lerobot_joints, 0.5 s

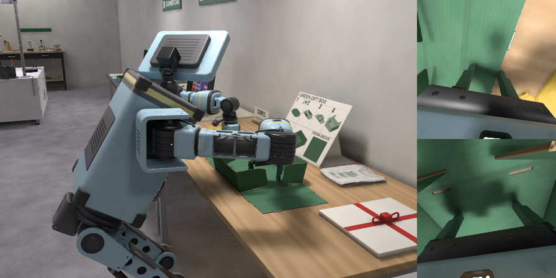R joints 119 29 -94 103 88 -77 -16, 492 -69 816, 0 14 -99, -100 0 0, 110. L joints 120 59 -92 109 90 -85 51, 490 295 838, 0 -6 -100, -2 100 -6, 52. Torso joints 335. Base. Camera -183 -1409 1404, 30 91 -27, 95 -32 -1
{"right_j1.pos": 119.0, "right_j2.pos": 28.5, "right_j3.pos": -94.3, "right_j4.pos": 102.6, "right_j5.pos": 88.5, "right_j6.pos": -77.4, "right_j7.pos": -15.9, "right_grip.pos": 100, "left_j1.pos": 120.2, "left_j2.pos": 59.0, "left_j3.pos": -91.7, "left_j4.pos": 109.0, "left_j5.pos": 90.5, "left_j6.pos": -85.0, "left_j7.pos": 50.8, "left_grip.pos": 47, "t1.pos": 335.5, "forward.pos": 0.0, "left.pos": 0.0, "turn_left.pos": 0.0}

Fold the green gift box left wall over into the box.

{"right_j1.pos": 117.7, "right_j2.pos": 28.6, "right_j3.pos": -95.1, "right_j4.pos": 102.5, "right_j5.pos": 86.9, "right_j6.pos": -75.9, "right_j7.pos": -16.0, "right_grip.pos": 100, "left_j1.pos": 121.3, "left_j2.pos": 57.8, "left_j3.pos": -90.3, "left_j4.pos": 108.9, "left_j5.pos": 92.4, "left_j6.pos": -86.1, "left_j7.pos": 51.7, "left_grip.pos": 45, "t1.pos": 334.9, "forward.pos": 0.0, "left.pos": 0.0, "turn_left.pos": 0.0}
